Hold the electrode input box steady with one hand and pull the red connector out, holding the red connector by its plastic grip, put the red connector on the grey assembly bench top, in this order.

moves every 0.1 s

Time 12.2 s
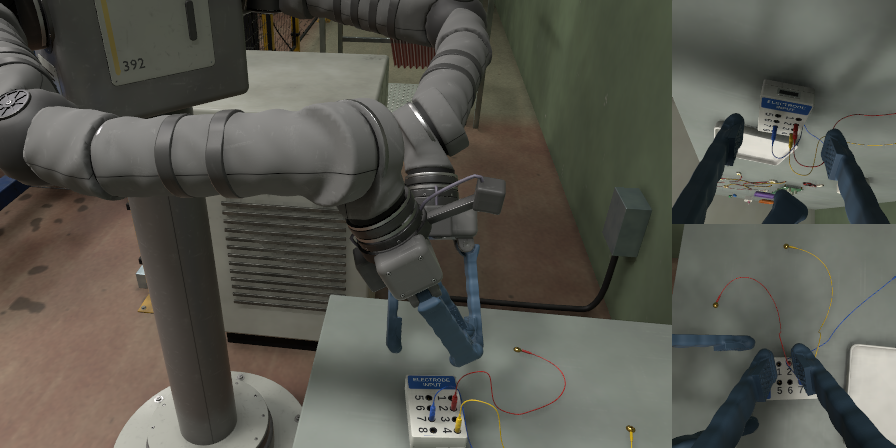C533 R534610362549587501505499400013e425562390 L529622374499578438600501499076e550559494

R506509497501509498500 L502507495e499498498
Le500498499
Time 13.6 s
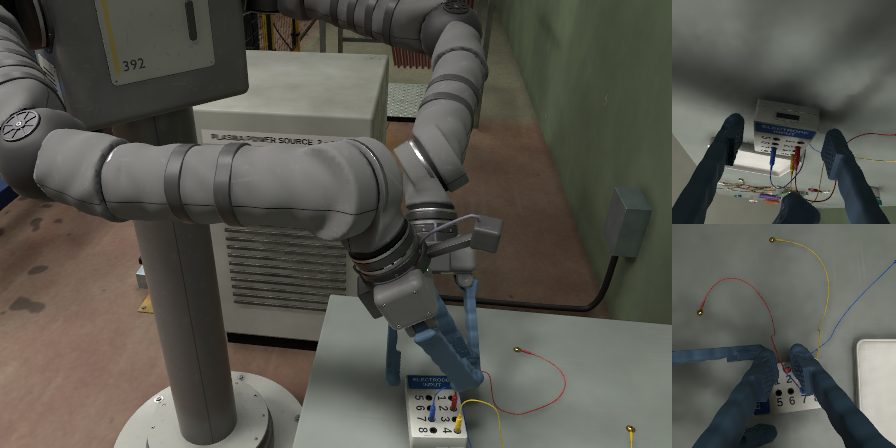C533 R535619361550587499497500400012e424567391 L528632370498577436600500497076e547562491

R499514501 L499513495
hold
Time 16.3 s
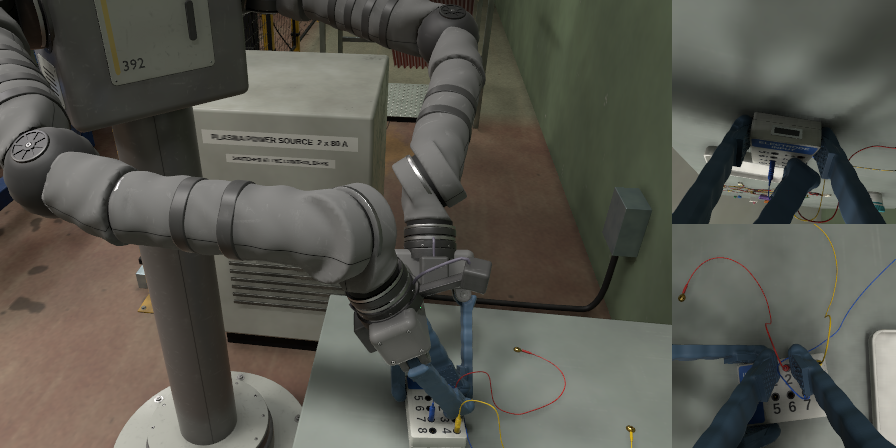C533 R535630362550587498498499400005e424573392 L528636369498576435600500497060e546563490

hold
hold
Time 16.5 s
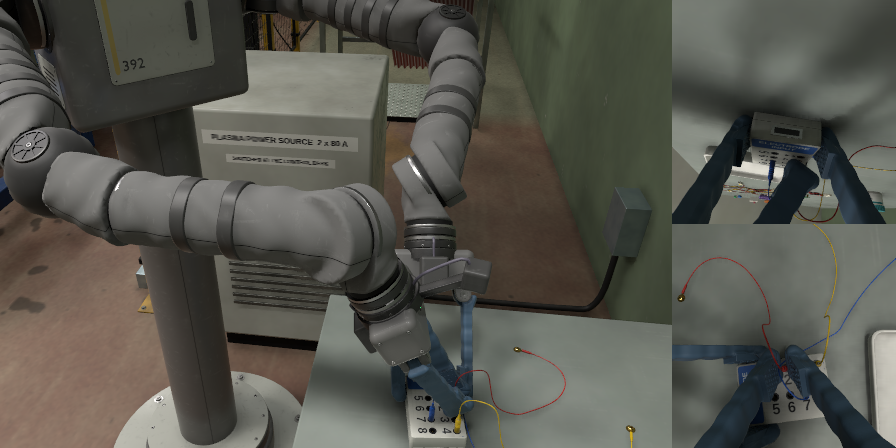C533 R535630362550587498498499400004e424573393 L528636369498576435600500497059e546563490

R500500500
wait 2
R500499500
R500497500
R500494500
R500491500
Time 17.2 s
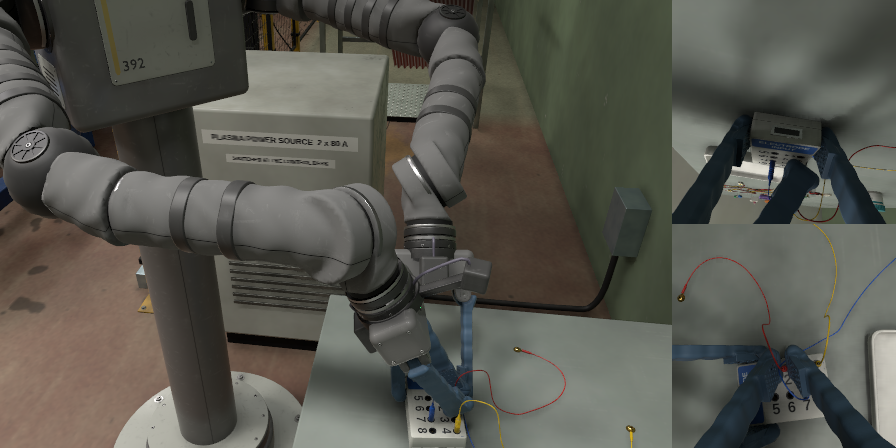C533 R535630362550587498498500400004e424573392 L528636369498576435600500497059e546563490

R500485500
R500481501
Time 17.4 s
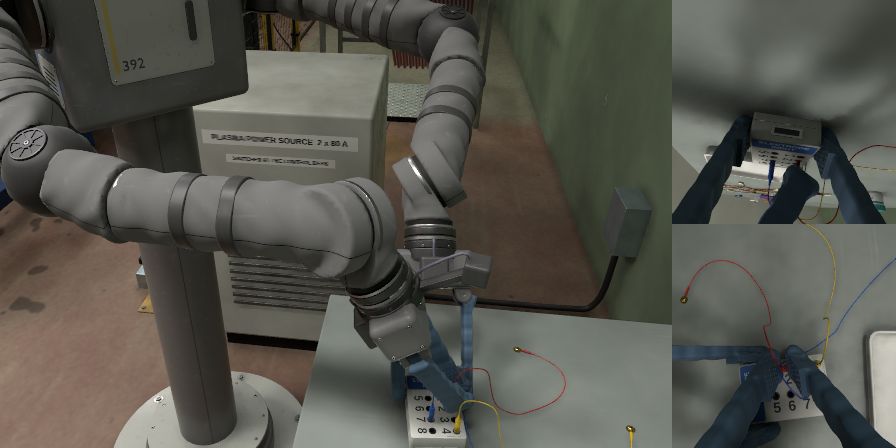C533 R535629362550587498498500400004e424572392 L528636369498575434600500497059e546563490

R500482500
R500489499
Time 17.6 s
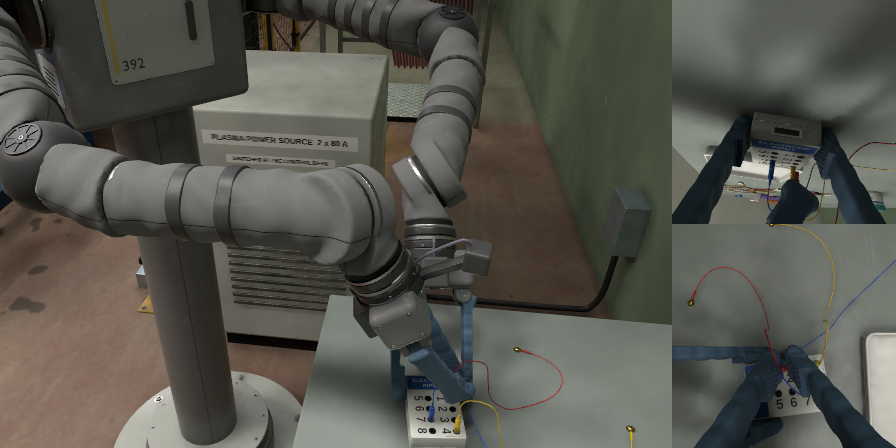C533 R535625362550587498498499400004e423571391 L528636369498575434600500497059e546563490

hold
hold
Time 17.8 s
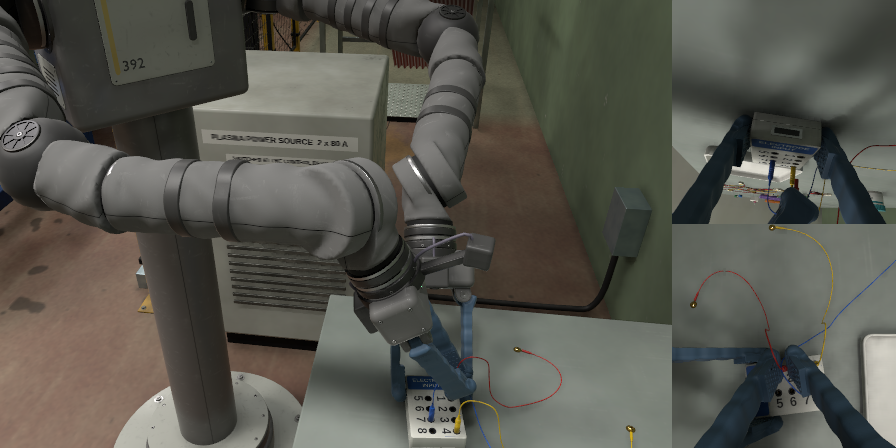C533 R535623362550587499498500400004e424570391 L528636368498575434600500497059e546563490

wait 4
R501501499
hold
hold
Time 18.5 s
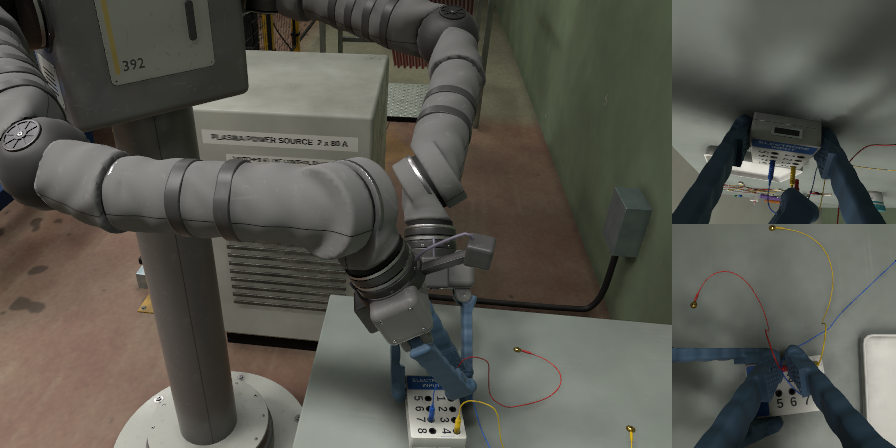C533 R535623362550587499498500400004e424570391 L528636368498575434600500497059e546563490

hold
L500506501
L500501501501499500517
L500500501
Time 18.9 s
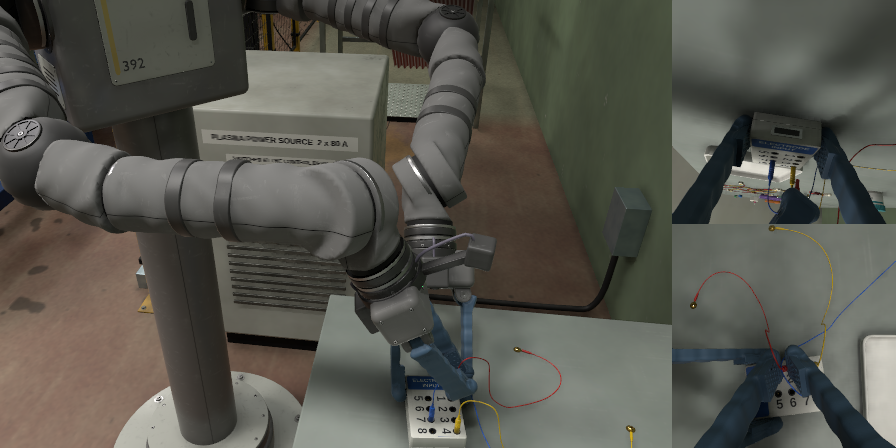C533 R535623362550587499498500400004e424570391 L528636368498576434600500497059e546563490

hold
hold
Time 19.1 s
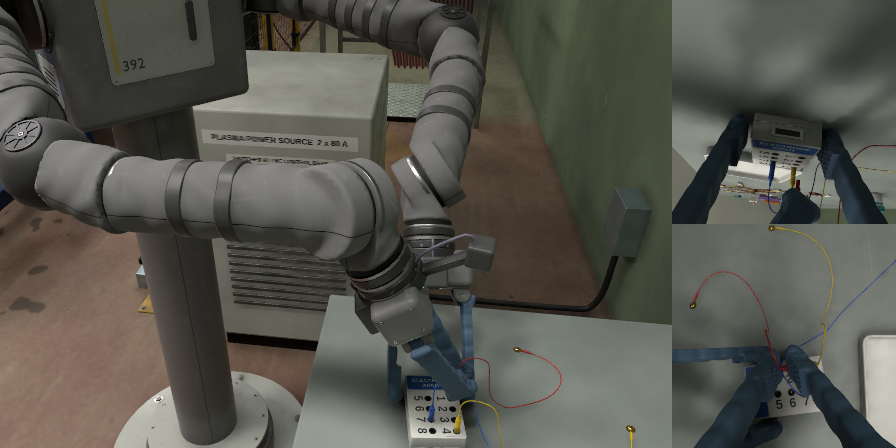C533 R535623362550587499498500400004e424570391 L528636369498576435600500497076e546563490

hold
hold
L500499501
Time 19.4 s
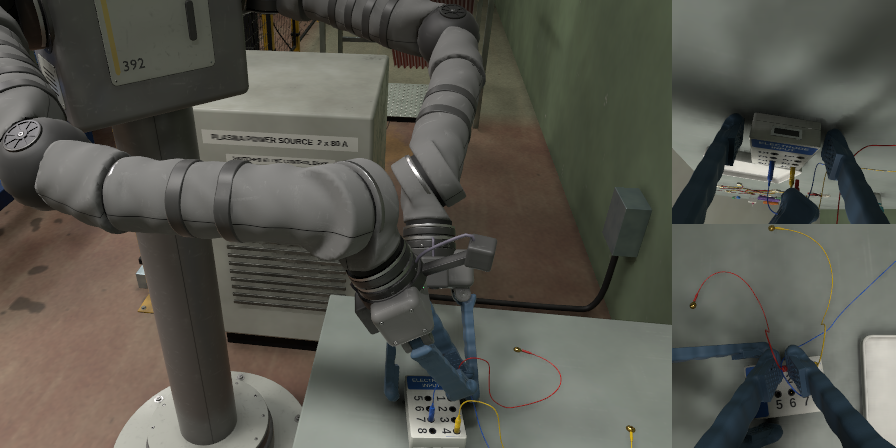C533 R535623362550587499498500400004e424570391 L528636369498576435600500498076e546563490

R504500500498498500500 L500496502
R508500499495497499500 L500491505
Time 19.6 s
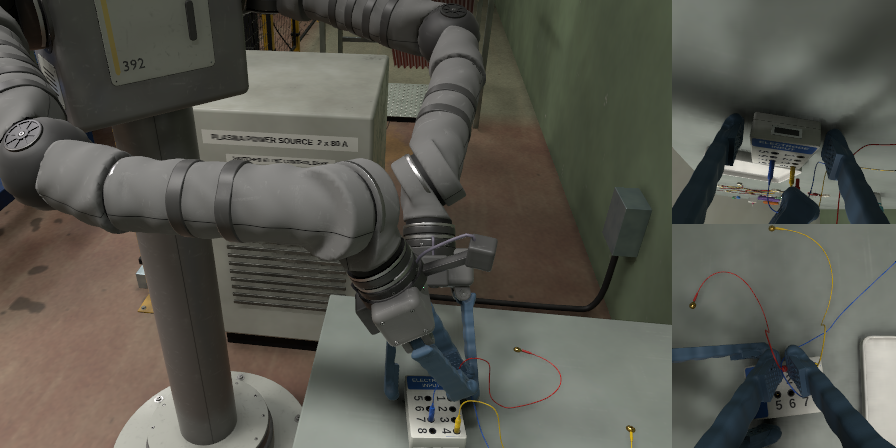C533 R535624362550587498499499400004e424570391 L528635369498576435600500498076e546563490

R517500499491494498500 L501482511
R524500498486491496500 L501474518
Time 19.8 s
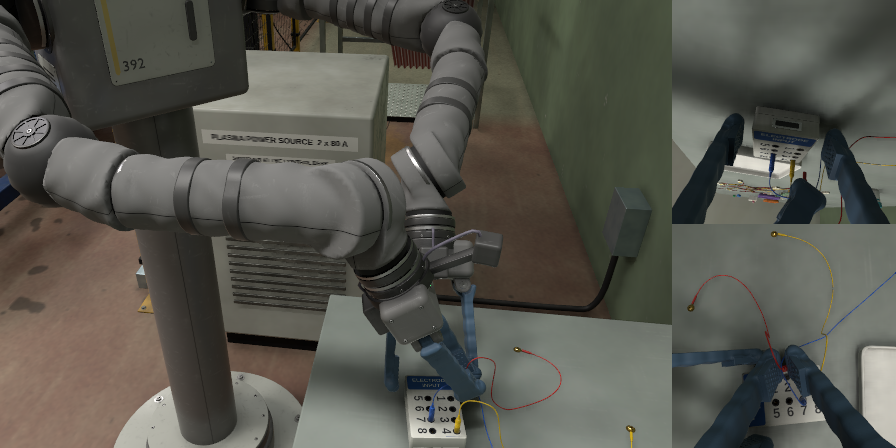C533 R538624361551586496502494400004e425569392 L528632371498576435600500498076e547561491

R531500498483489495500 L501468527
R534501497480488494500 L500464534
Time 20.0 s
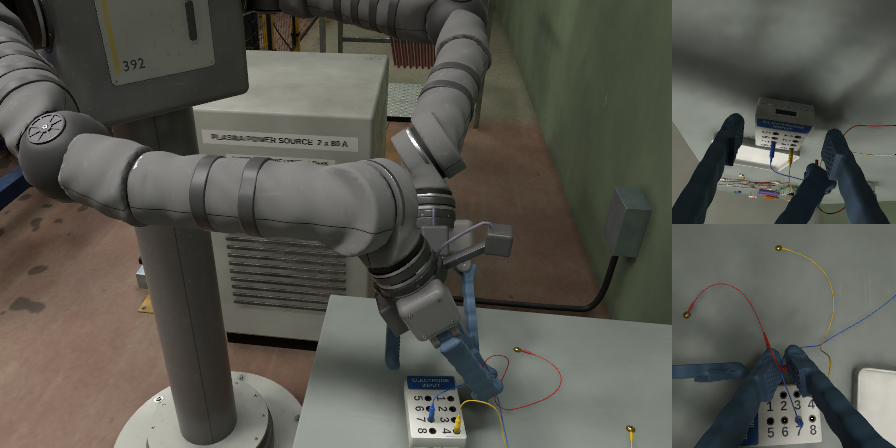C533 R543624361554584491508484402004e428569394 L528627375498576435600500498076e550558495

R535504498480487494500 L499465538
R532508498480488494500 L499467538
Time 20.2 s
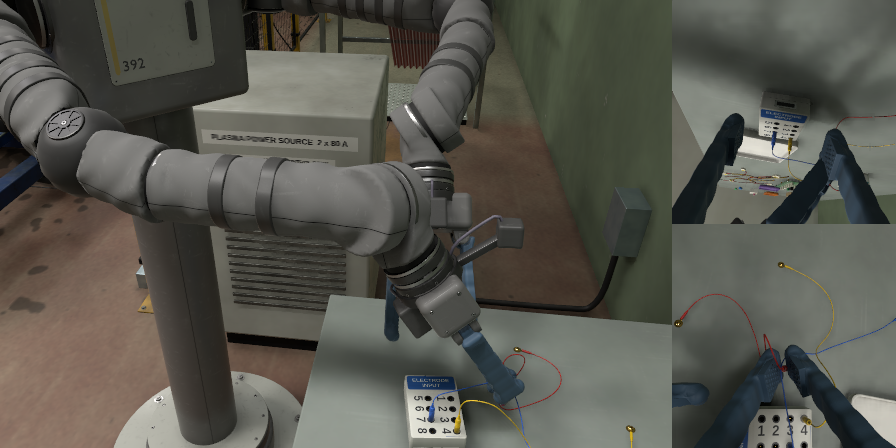C533 R549624361557581486515473405004e432569397 L529621381499576435600500498076e553554500

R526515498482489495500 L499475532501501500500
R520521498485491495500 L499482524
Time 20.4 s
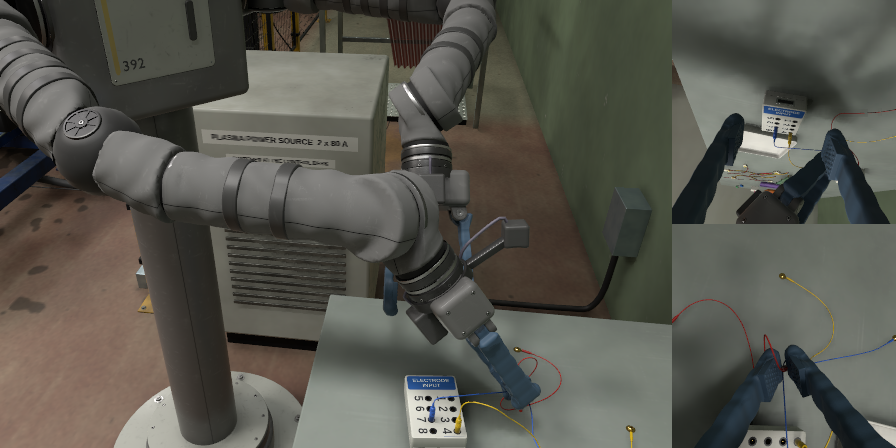C533 R552626360559579483519466408004e435570400 L528618385499576435600500498076e555551505

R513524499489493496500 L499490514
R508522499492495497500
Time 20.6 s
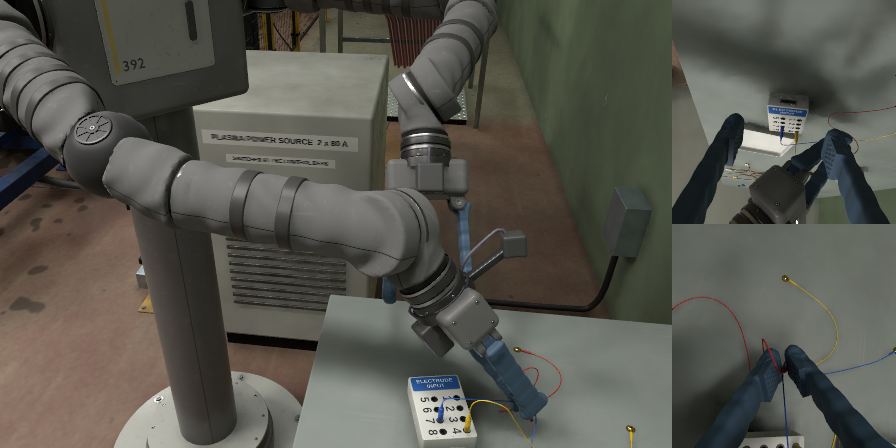C533 R554630360562576480522459412004e436572403 L528615388498576435600500497076e556550508

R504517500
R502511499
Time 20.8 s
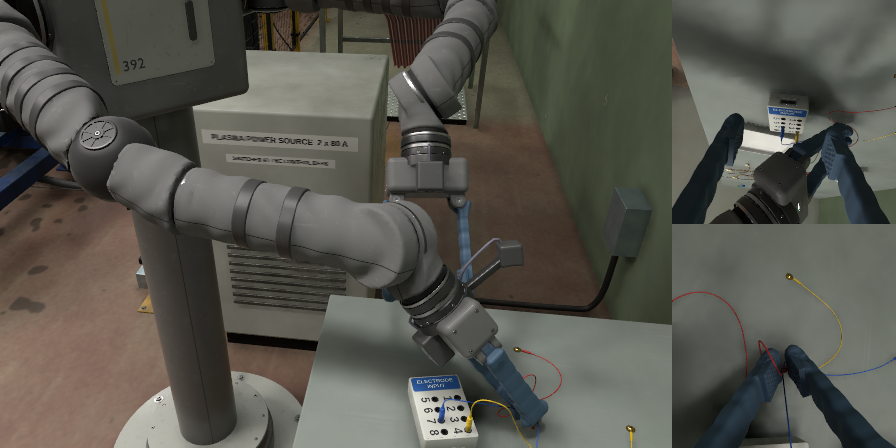C533 R555633360563574479523456413004e437574404 L528615389498576435600500497076e557549509

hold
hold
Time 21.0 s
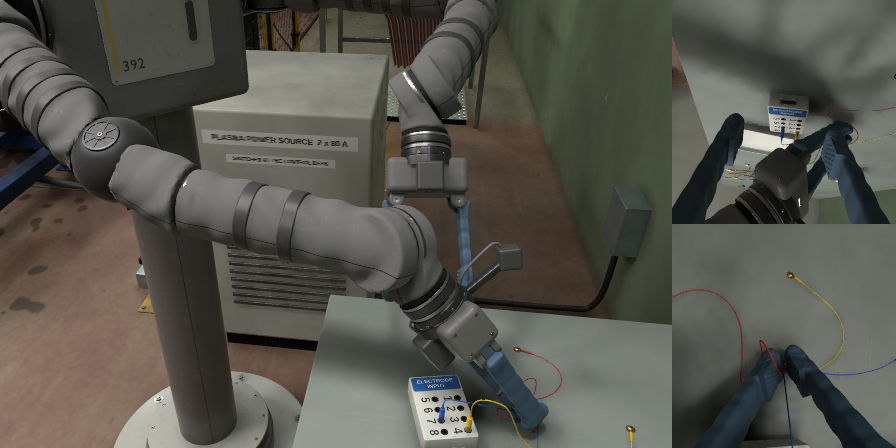C533 R555634360564574479523455414004e437575404 L528615389498576435600500497076e557549509

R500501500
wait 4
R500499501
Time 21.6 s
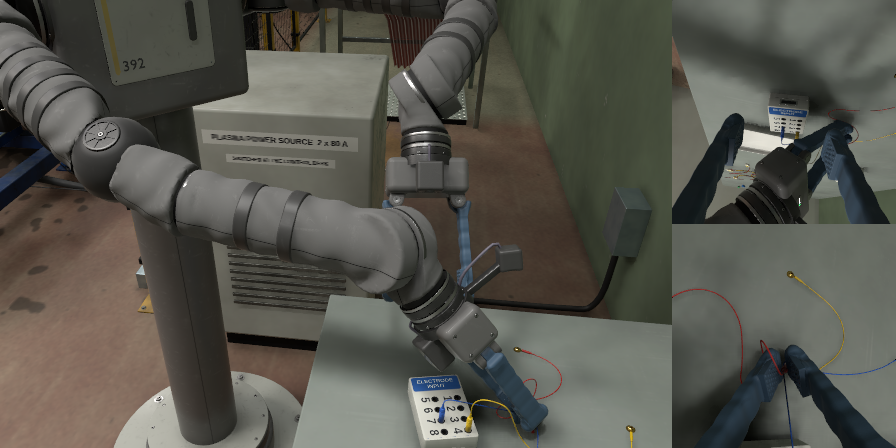C533 R555634360564574479523455414004e437575405 L528615389498576435600500497076e557549508

hold
hold
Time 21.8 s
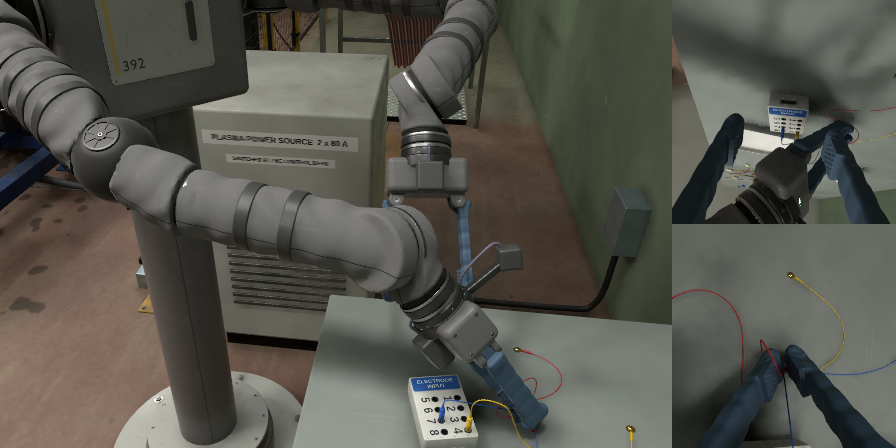C533 R556634360564574479523455414004e437575404 L528615389498576435600500497076e557549508

hold
R499500500500500500514
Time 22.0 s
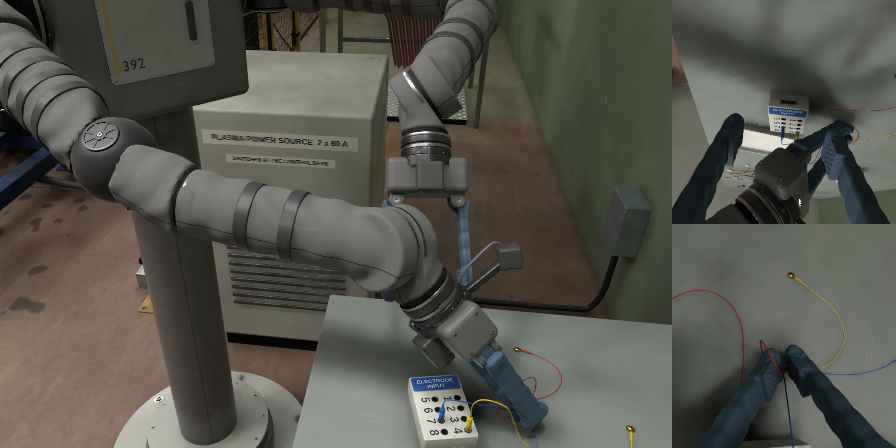C533 R555634360564574479523455414004e437575404 L528615389498576435600500497076e557549508

hold
hold
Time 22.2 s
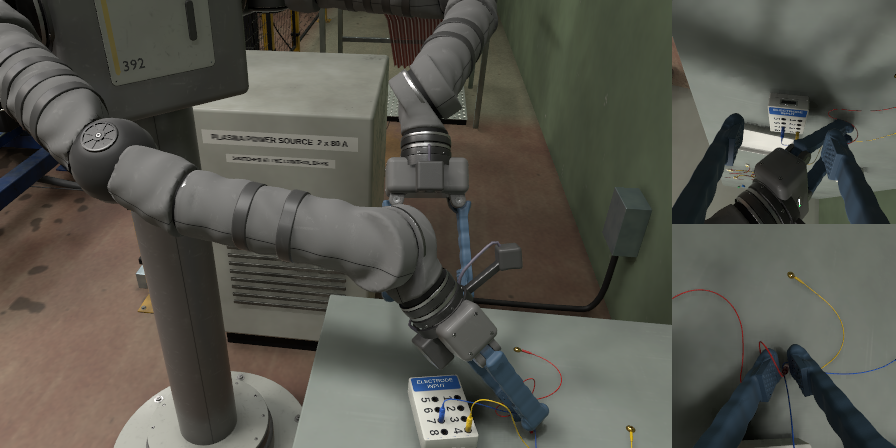C533 R555634360564574479523455414008e437575404 L528615389498576435600500497076e557549508

hold
hold
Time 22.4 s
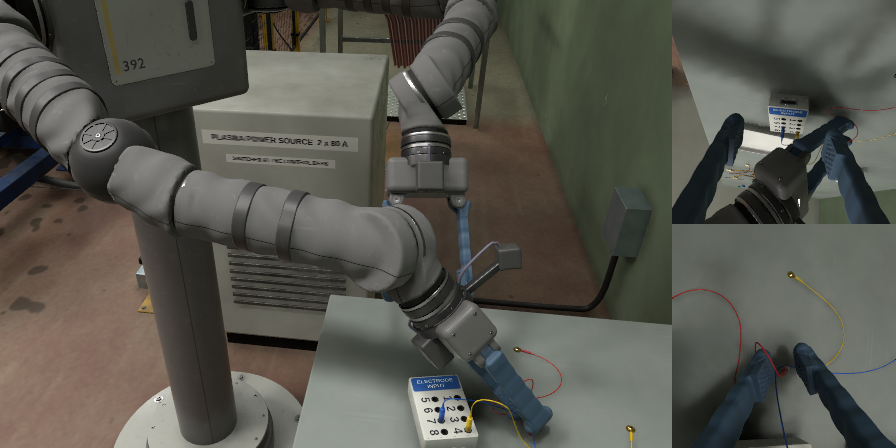C533 R555634360564574479523455414020e437575404 L528615389498576435600500497076e557549508

R497498500
R493496501e489506491
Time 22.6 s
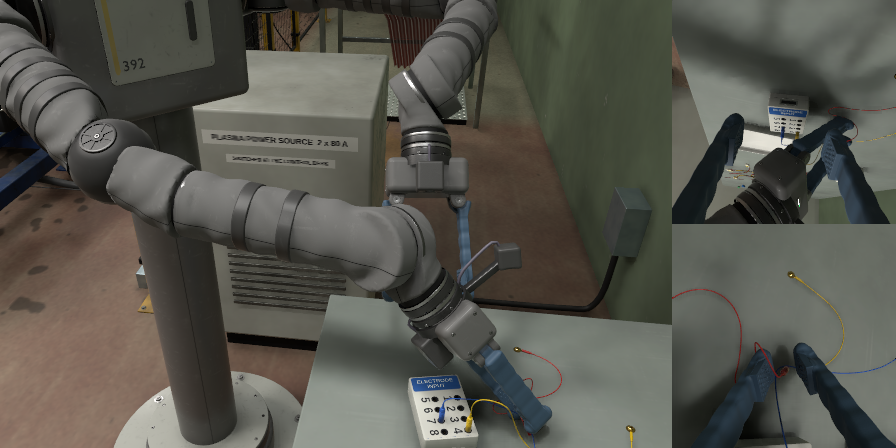C533 R555634360564574479523455414020e436575404 L528615389498576435600500497076e557549508

R485490501
R479484503500500500503
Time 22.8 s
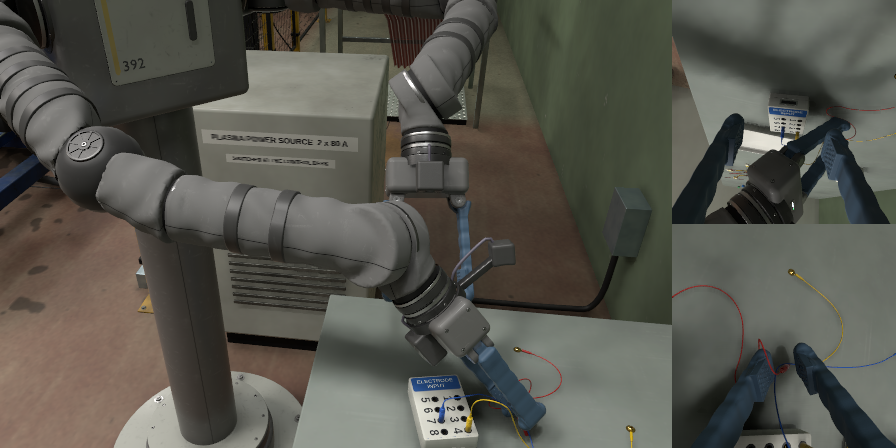C533 R553632360564574478523455414020e433576402 L528615389498576435600500497076e557549509

R475474503
R474467505500500500505
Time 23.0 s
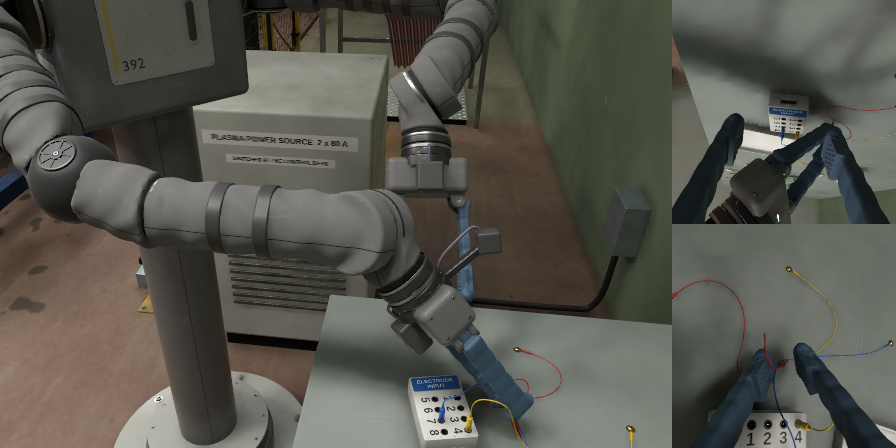C533 R549628361564574478523455414020e428577397 L528615389498576435600500497076e557549509

R478458505
R481454504501500501505
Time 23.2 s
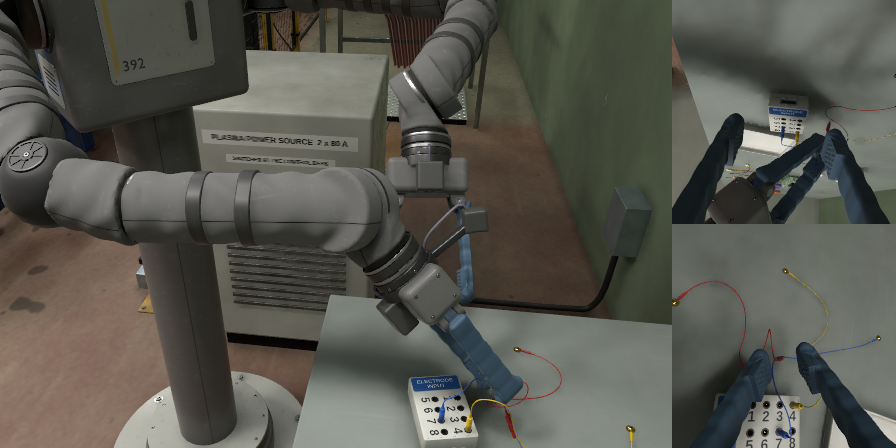C533 R545621362564574478523454414026e422576392 L528615389498576435600500497076e557549509

R487459503
R491469502
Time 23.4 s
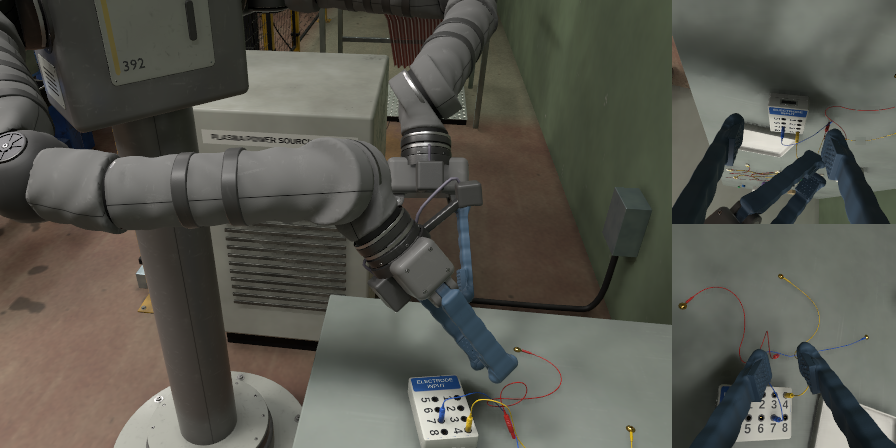C533 R543615362563574478523455414026e419572389 L528615389498576435600500497076e557549509

R495482502
hold
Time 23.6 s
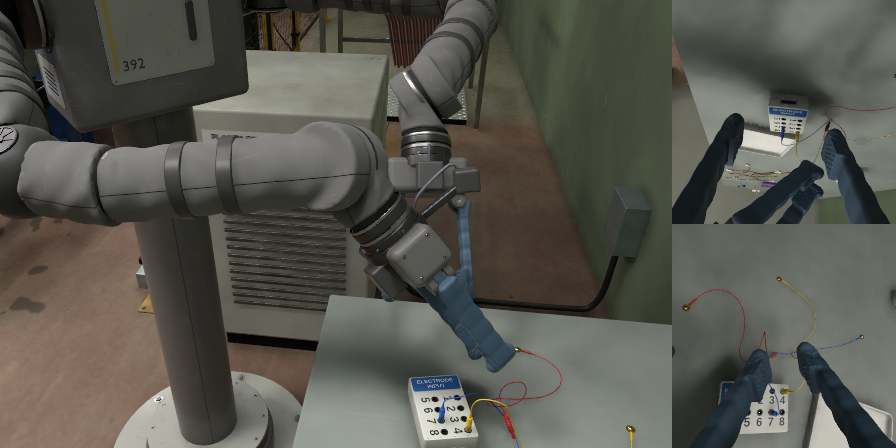C533 R542612362563574478523455414026e418570388 L528615389498576435600500497076e557549509

hold
hold
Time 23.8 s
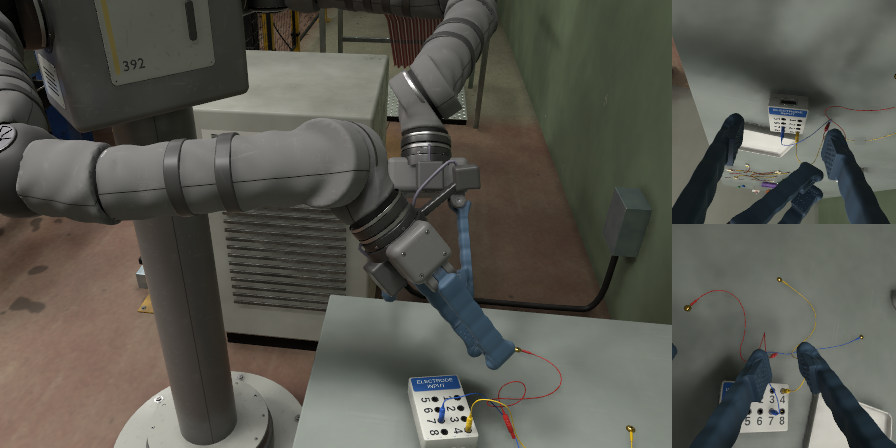C533 R542612363563575479523456414026e418570388 L528615389498576435600500497076e557549509

hold
hold
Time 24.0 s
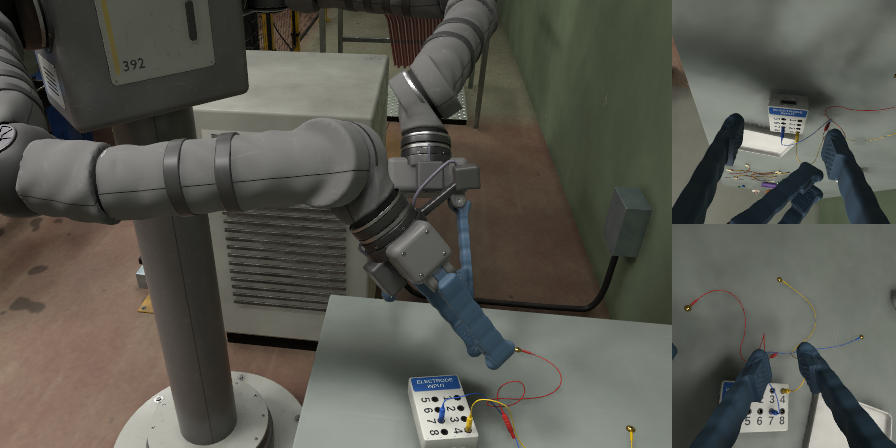C533 R542611363563575479523456414026e418570388 L528615389498576435600500497076e557549508

hold
hold
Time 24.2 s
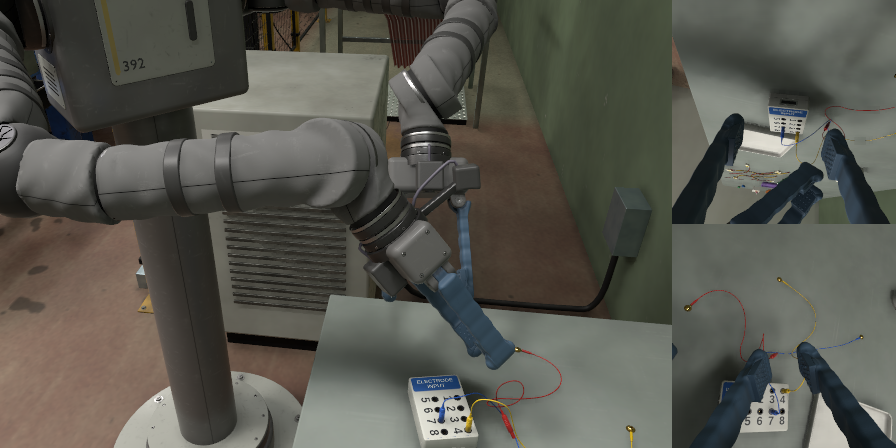C533 R542611363563575479523456414026e418570388 L528615389498576435600500497076e557549508

hold
hold
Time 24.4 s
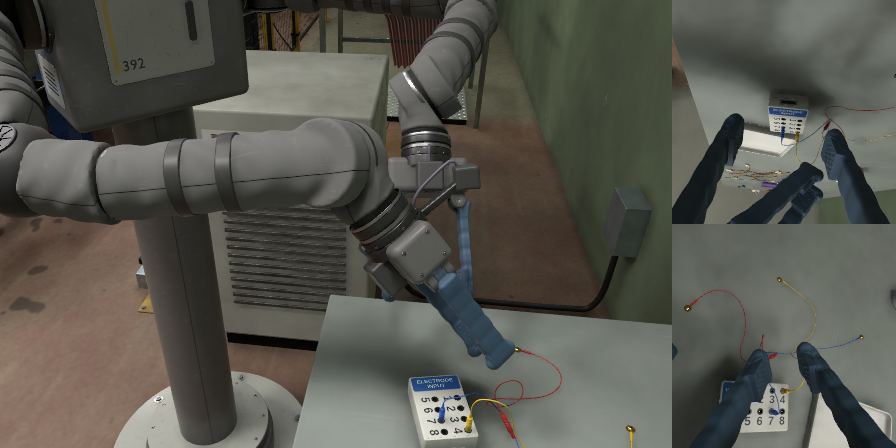C533 R542611363563575479523456414026e418570388 L528615389498576435600500497076e557549508

hold
hold
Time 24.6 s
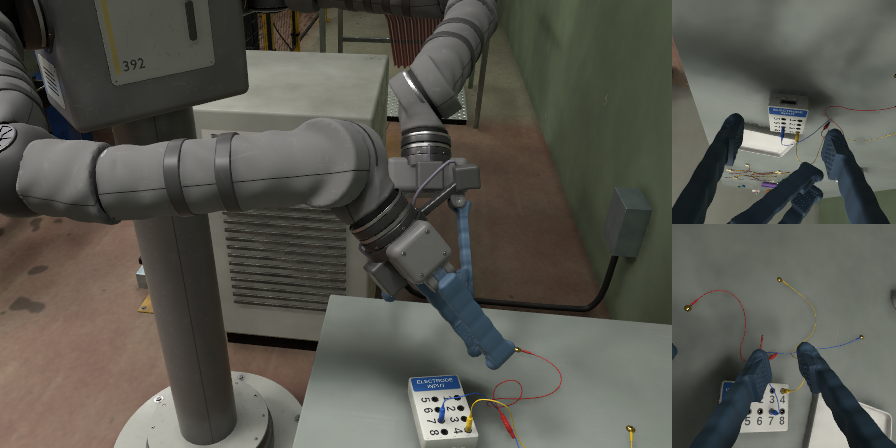C533 R542611363563575479523456414026e418570388 L528615389498576435600500497076e557549508

hold
hold
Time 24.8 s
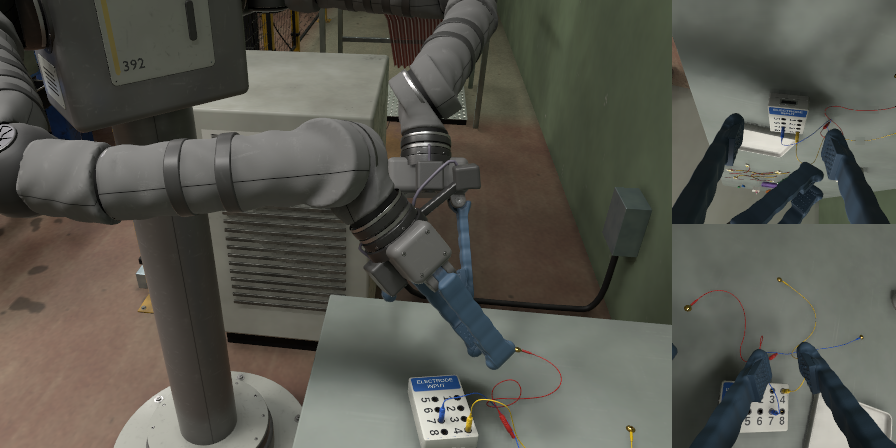C533 R542611363563575479523456414026e418570388 L528615389498576435600500497076e557549508

hold
hold
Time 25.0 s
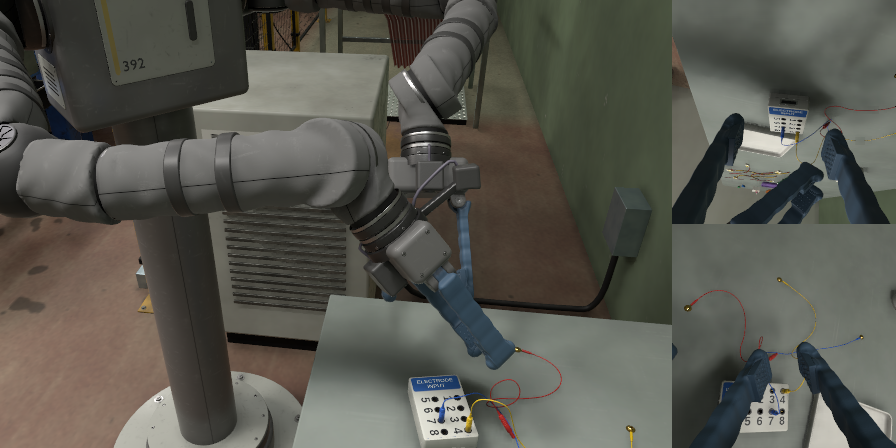C533 R542611363563575479523456414026e418570388 L528615389498576435600500497076e557549508

hold
hold
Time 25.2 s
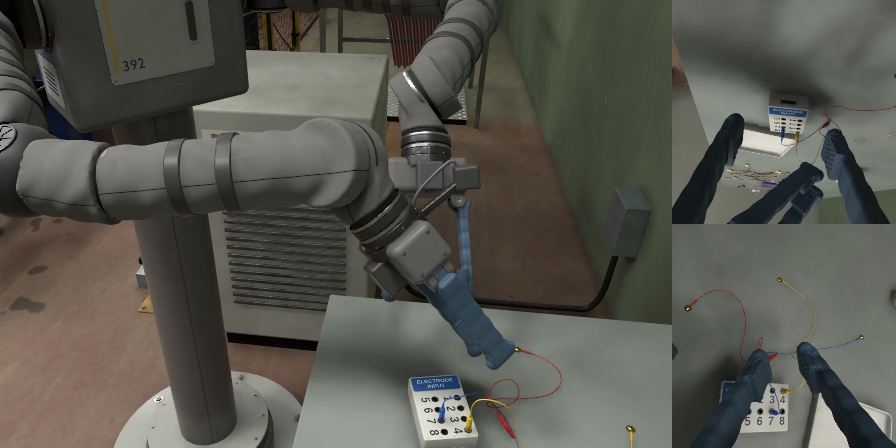C533 R542611363563575479523456414026e418570388 L528615389498576435600500497076e557549508

hold
hold
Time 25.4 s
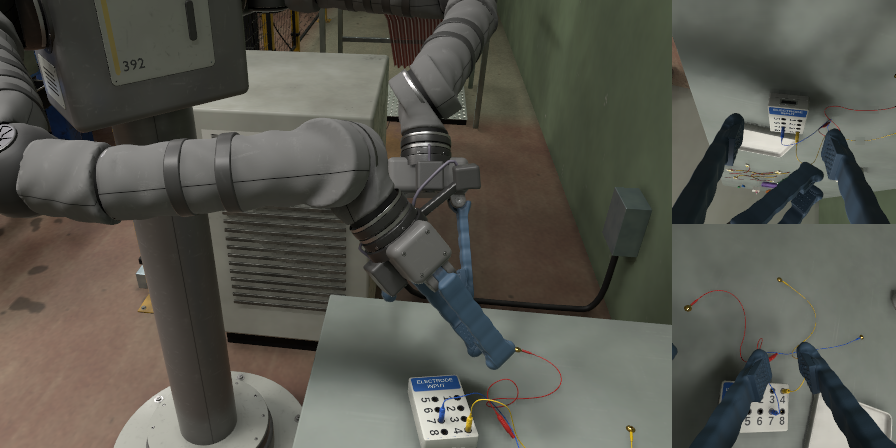C533 R542611363563575479523456414026e418570388 L528615389498576435600500497076e557549508

hold
hold
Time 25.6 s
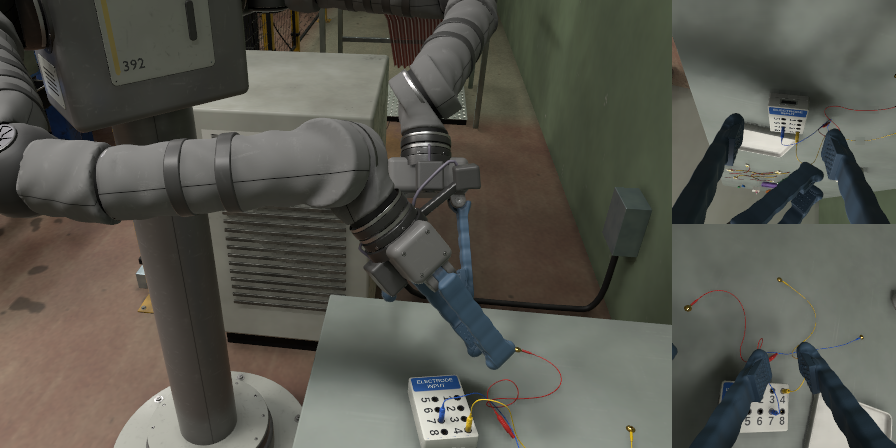C533 R542611363563575479523456414026e418570388 L528615389498576435600500497076e557549508

R500501499501502499500 L503498506500500500503
R501502499502505499497 L507494514500500500508
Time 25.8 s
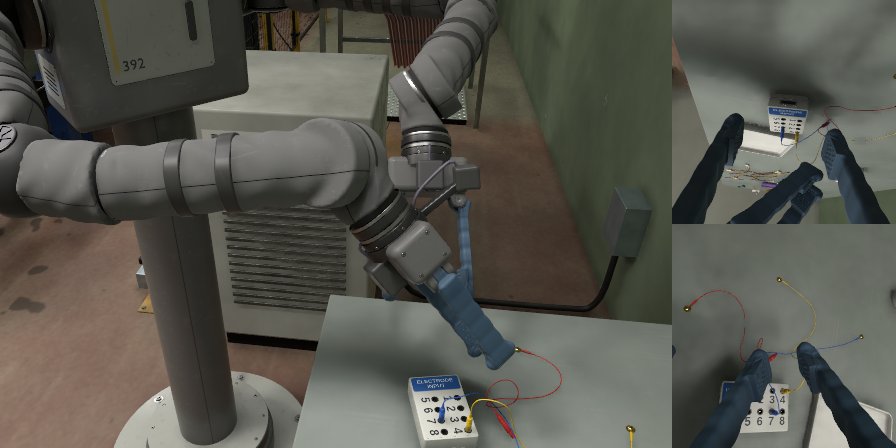C533 R542612362563574478522456413026e418570388 L529615390498576435600500497076e557549509

R503504499504510498500 L513488527
R505505499506515497500 L519483539500500500515
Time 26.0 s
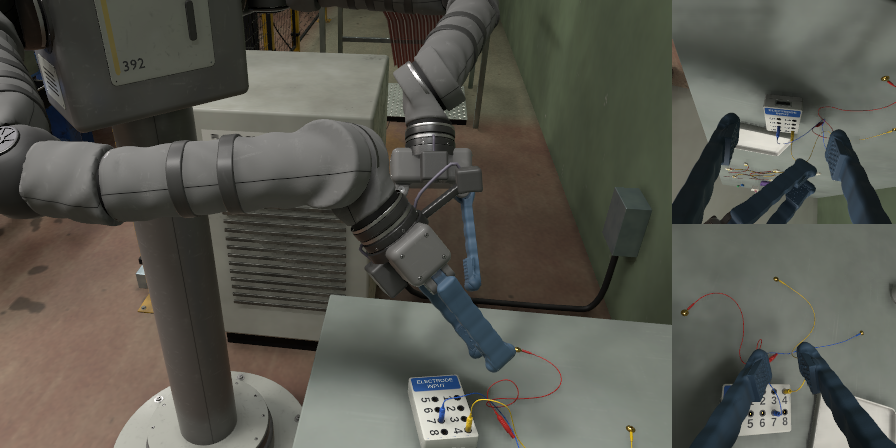C533 R542612362563574477517458411026e419570388 L531613394498576435600500497090e558548512

R506507498508519496500e509502507 L523479548
R506508498509522496497e511495505 L525478554500500500507
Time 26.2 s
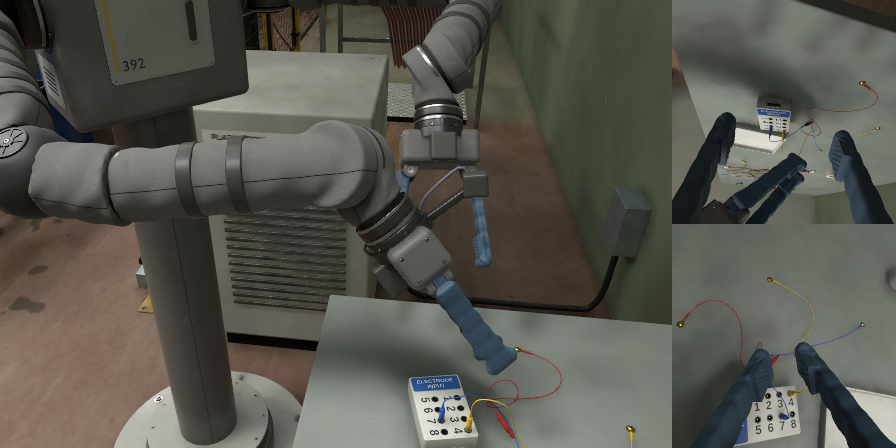C533 R543613362562574474507462408021e420571389 L535609402498576435600500497096e560547520

R506508497510523496500e512488504 L525477554
R506508498510523496500e514485505 L523478552
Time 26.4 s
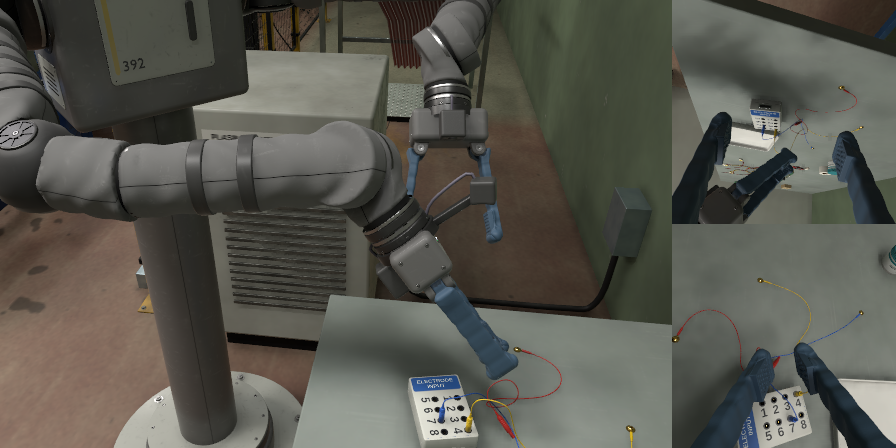C533 R544615362560574470494467406021e422570390 L539606411499576435600499497098e561545530

R506509498510523496500e515487507 L519482542
R505509497510523496497e516487508 L514487531
